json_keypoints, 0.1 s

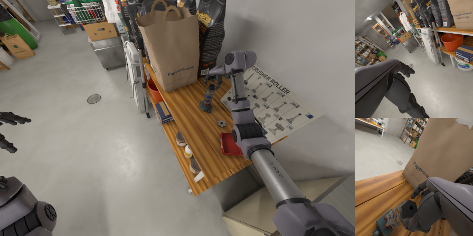R 672 -417 201, 0 0 -100, 91 41 0, 32, tips 15 14 124, 23 78 125, 5 44 74, -11 40 66, -27 38 59. L 592 425 310, 0 0 -100, -100 0 0, 96, tips 15 12 123, 26 -105 124, 5 -106 125, -16 -106 122, -40 -102 103. Base. Camera 226 -25 682, 52 -20 -83, -36 -93 0
{"right": {"points": [671.5, -417.1, 320.8, 647.6, -427.8, 200.7, 695.6, -406.5, 200.8], "thumb": [15.1, 13.6, 123.9], "index": [23.3, 78.4, 125.4], "middle": [5.0, 43.6, 73.8], "ring": [-11.3, 40.4, 66.1], "little": [-27.1, 37.8, 59.4]}, "left": {"points": [592.2, 424.5, 430.2, 534.2, 424.5, 310.2, 650.2, 424.5, 310.2], "thumb": [15.0, 12.0, 123.1], "index": [25.9, -105.4, 124.4], "middle": [5.0, -106.2, 125.3], "ring": [-16.1, -106.3, 121.7], "little": [-39.7, -102.0, 103.2]}, "base": [0.0, 0.0, 0.000]}

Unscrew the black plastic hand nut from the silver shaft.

{"right": {"points": [685.7, -416.1, 321.8, 662.0, -426.9, 201.7, 709.7, -405.6, 201.8], "thumb": [15.2, 13.5, 124.0], "index": [23.5, 78.6, 125.4], "middle": [5.0, 43.6, 73.7], "ring": [-11.5, 40.3, 65.5], "little": [-27.1, 37.8, 59.5]}, "left": {"points": [592.3, 424.6, 430.2, 534.3, 424.6, 310.2, 650.3, 424.6, 310.2]}, "base": [0.3, -0.1, 0.000]}
